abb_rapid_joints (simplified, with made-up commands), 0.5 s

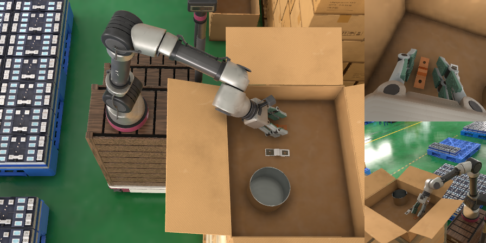R joints -70 2 100 26 35 145, 469 478 1236, 1 74 -67, 100 -2 -1, 50. Camera 1107 166 2652, -41 -1 -91, -2 100 0
MoveAbsJ [-69.6,1.9,100.3,26.4,34.6,144.9], v10, fine, tool0;
g_MoveTo 50.0;

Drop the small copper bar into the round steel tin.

MoveAbsJ [-69.8,1.8,100.5,25.8,34.4,145.2], v10, fine, tool0;
g_MoveTo 0.0;
